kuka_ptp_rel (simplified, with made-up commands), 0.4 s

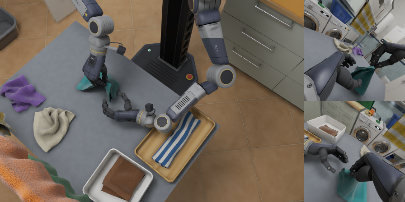R joints 10 109 -105 89 75 -61 89, 519 60 157, -6 17 -98, 100 3 -6, 0, tips 15 40 125, 22 51 126, 3 49 126, -13 47 122, -28 49 109. L joints 53 54 -81 62 140 -62 -13, 538 115 102, -35 -92 -19, -93 36 0, 55, tips 15 -12 124, 21 -81 125, 4 -82 125, -12 -82 122, -27 -85 110. Torso joints 543. Base. Camera 766 494 1099, -30 -23 -93, -61 79 0

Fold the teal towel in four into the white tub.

L: PTP_REL {A1 -1.19, A2 -2.64, A3 -0.43, A4 3.02, A5 -1.85, A6 2.96, A7 0.39}
L: GRIP(54.5)
